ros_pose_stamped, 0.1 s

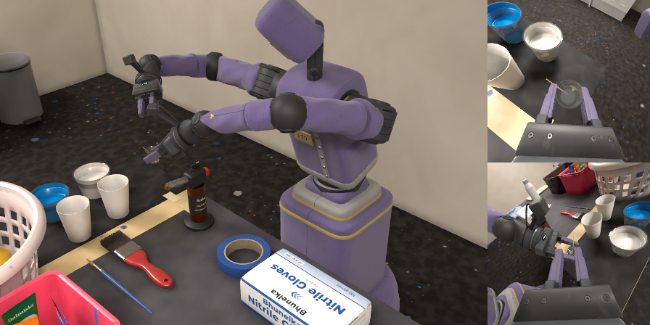R 418 -298 179, 62 72 -30, 69 -69 -22, 17. L 453 -240 92, 40 -72 -57, -87 -49 0, 35. Camera 1104 794 792, -58 -63 -52, -72 70 -4
right_pose: {position: {x: 0.4178, y: -0.2980, z: 0.1791}, orientation: {x: -0.768, y: -0.249, z: -0.506, w: 0.305}}
right_gripper: {position: 0.0166}
left_pose: {position: {x: 0.4527, y: -0.2401, z: 0.0921}, orientation: {x: 0.765, y: -0.449, z: 0.397, w: 0.235}}
left_gripper: {position: 0.0353}

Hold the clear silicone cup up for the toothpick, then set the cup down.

right_pose: {position: {x: 0.4179, y: -0.2979, z: 0.1791}, orientation: {x: -0.768, y: -0.249, z: -0.506, w: 0.304}}
left_pose: {position: {x: 0.4525, y: -0.2400, z: 0.0698}, orientation: {x: 0.765, y: -0.449, z: 0.397, w: 0.235}}
left_gripper: {position: 0.0337}
